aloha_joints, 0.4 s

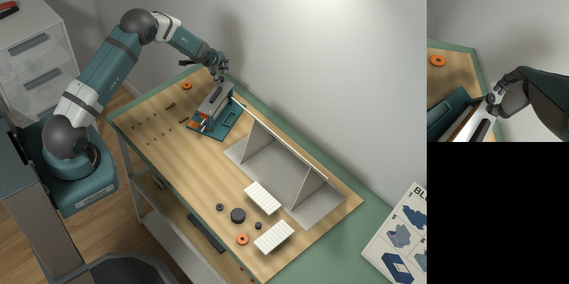R joints -20 59 84 -2 -20, 692 227 154, 13 -18 -98, 81 58 0, 35, tips 15 22 124, 21 72 125, 4 72 125. Torso joints 855. Base. Camera -62 -895 1467, 33 52 -78, 83 -56 -2
[-0.342, 1.030, 1.464, -0.029, -0.356, 0.37, 0.015, 0.022, 0.124, 0.021, 0.072, 0.125, 0.004, 0.072, 0.125, 0.855, 0.000, 0.000, 0.000]

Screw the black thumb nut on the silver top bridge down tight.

[-0.341, 1.061, 1.447, -0.044, -0.356, 0.37, 0.015, 0.021, 0.124, 0.021, 0.072, 0.125, 0.004, 0.072, 0.125, 0.855, 0.000, 0.000, 0.000]
